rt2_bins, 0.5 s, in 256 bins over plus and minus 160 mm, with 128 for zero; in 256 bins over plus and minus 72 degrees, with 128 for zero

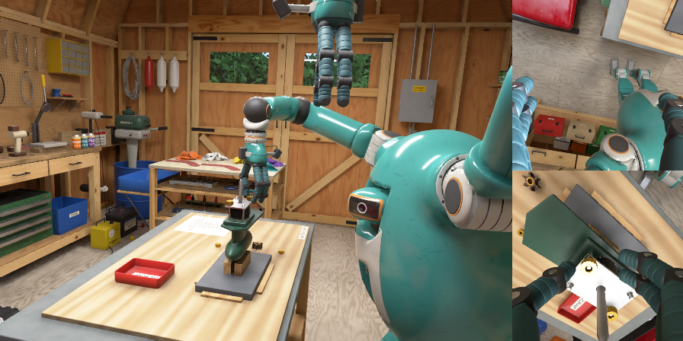R 420 -144 241, 1 1 -100, -53 85 0, 45, tips 0 -32 146, 12 30 147, -12 30 147. L 305 316 504, 0 0 -100, 0 -100 0, 126, tips 0 75 145, 12 -74 147, -12 -74 147. Base. Camera 384 862 485, 3 -98 -17, -100 -4 5

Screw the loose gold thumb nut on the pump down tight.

0 132 122 127 128 129 130 191 128 135 128 128 122 128 128 123 128 128 128 128 128 128 128 0 128 128 128 128 128 128 128 128 128 128 128 128
